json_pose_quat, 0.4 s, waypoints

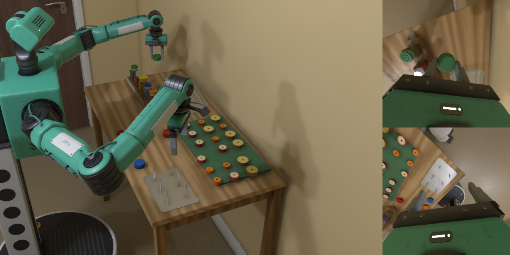R 502 -401 285, 0 0 -100, -56 -83 0, 110. L 668 557 156, 1 1 -100, 93 -36 0, 44. Base. Camera 151 -1577 1154, 26 79 -55, 95 -31 1
{"right": {"position": [0.502, -0.401, 0.285], "rotation": [0.001, -0.957, 0.291, 0.002], "gripper": 0.110}, "left": {"position": [0.668, 0.557, 0.156], "rotation": [0.001, -0.826, -0.564, -0.004], "gripper": 0.044}, "base": [0.000, 0.000, 0.000]}

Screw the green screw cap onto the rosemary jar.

{"left": {"position": [0.595, 0.572, 0.174], "rotation": [0.003, -0.558, -0.830, 0.000], "gripper": 0.032}}
